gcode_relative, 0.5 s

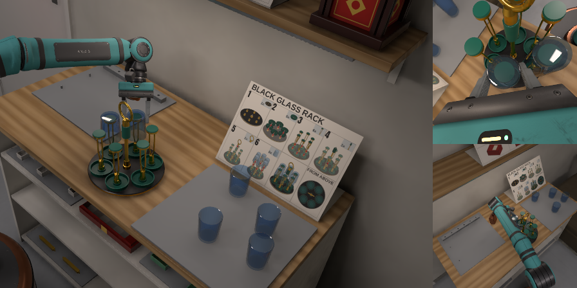R 569 -418 155, -52 -32 -79, -53 85 0, 60. Base. Camera -449 -1083 1064, 73 27 -63, 43 -90 11

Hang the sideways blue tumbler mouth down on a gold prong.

G91 G1 X0.3 Y0.4 Z-0.5 A0.0 B0.0 C0.0 S75.5
